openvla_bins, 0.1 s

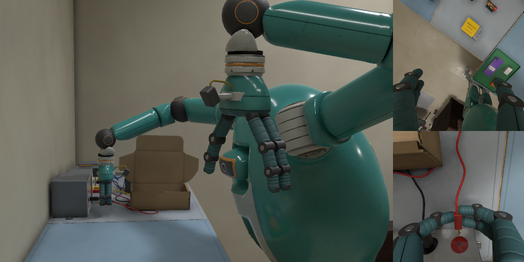R -319 261 1592, -1 99 11, 13 11 -99, 5, tips 0 -13 130, 12 7 130, -12 11 131. L 69 63 685, -2 99 11, -63 -9 77, 126, tips 0 75 145, 12 -74 147, -12 -74 147. Base. Camera 1224, 1 -99 -10

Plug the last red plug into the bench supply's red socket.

126 128 128 127 128 130 0 128 128 128 128 128 128 128 128 128 128 128 128 128 128 128 255 128 128 128 128 128 128 128 128 128 128 128 128
